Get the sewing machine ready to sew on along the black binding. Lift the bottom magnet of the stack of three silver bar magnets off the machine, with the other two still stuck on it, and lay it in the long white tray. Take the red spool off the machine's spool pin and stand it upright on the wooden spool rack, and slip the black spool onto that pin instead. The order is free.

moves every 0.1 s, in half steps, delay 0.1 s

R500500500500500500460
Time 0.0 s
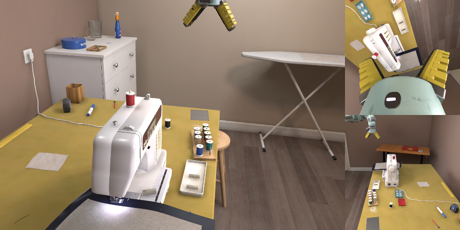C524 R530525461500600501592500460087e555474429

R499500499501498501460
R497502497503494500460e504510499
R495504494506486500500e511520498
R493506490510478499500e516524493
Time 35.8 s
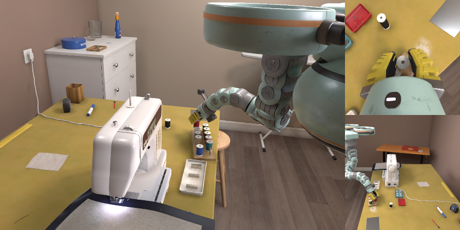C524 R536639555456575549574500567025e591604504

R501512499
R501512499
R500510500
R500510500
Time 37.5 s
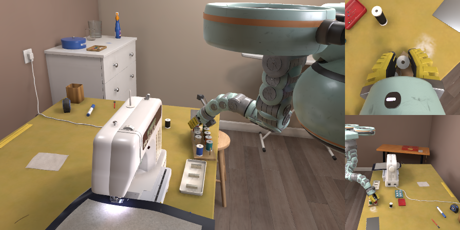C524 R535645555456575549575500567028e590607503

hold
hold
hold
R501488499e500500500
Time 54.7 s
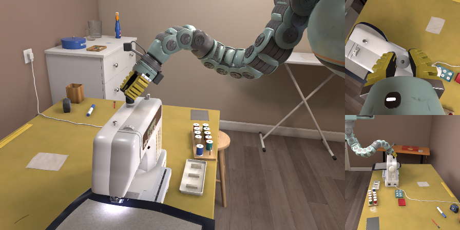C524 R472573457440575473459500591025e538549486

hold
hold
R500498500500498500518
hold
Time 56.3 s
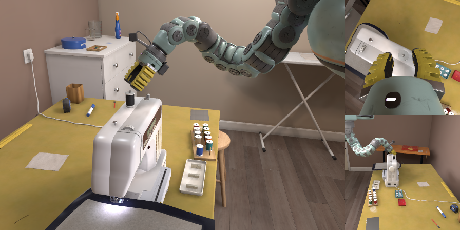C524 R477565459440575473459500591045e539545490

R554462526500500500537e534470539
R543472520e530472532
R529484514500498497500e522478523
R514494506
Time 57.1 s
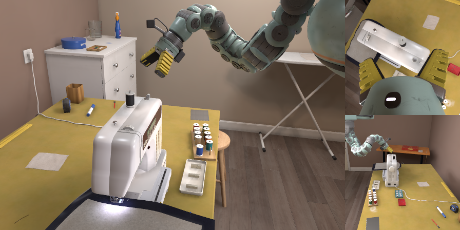C524 R488557464440575472458500591087e547538499

hold
hold
hold
hold
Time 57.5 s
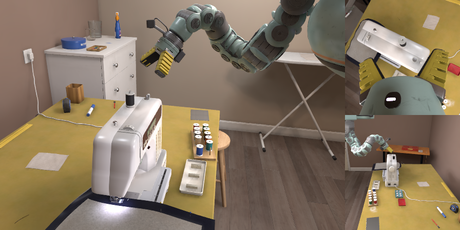C524 R488557464440575472458500591087e547538499

hold
hold
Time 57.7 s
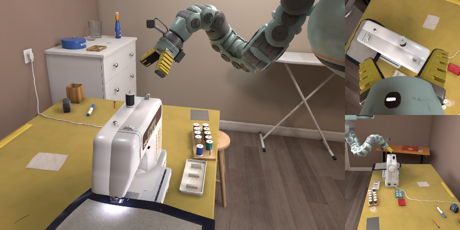C524 R488557464440575472458500591087e547538499

hold
hold
hold
hold
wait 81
done
